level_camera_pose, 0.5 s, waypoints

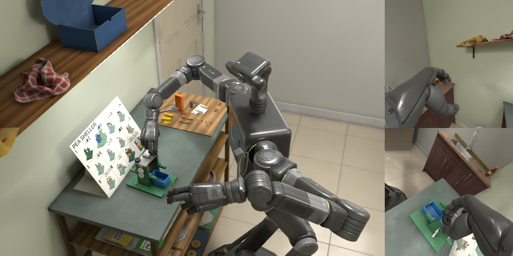R -210 1214 1483, 0 100 0, -14 0 -99, 27, tips 15 26 124, 24 68 125, 7 67 125, -10 40 66, -22 39 60. L -60 874 849, -67 65 35, 73 50 47, 61, tips 15 -8 124, 24 -85 125, 6 -85 125, -10 -40 66, -21 -39 59. Base. Camera 1382, -2 59 80, 100 3 0
R447803621500600500486500401027t500500500i500500500m500500500r500500500l500500500 L485719462433565535573550547061t500500500i500500500m500500500r500500500l500500500 B500500500

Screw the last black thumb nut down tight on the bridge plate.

R447804620500600500580500440027t499501500i500499500 L485719462433565535573550547062
